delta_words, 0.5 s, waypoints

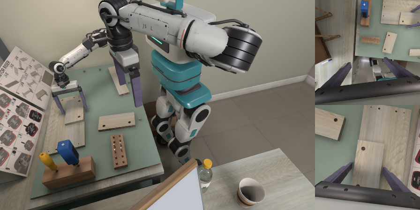R -518 726 743, 6 98 -20, -96 0 -29, 118. L -111 392 482, 0 100 0, -50 0 87, 128. Base. Camera 1534, -3 69 72, 100 4 0

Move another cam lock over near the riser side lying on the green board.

R left 2 up 36 away 47 tipaway 2 cw 14 tipright 2 L right 0 B500500500
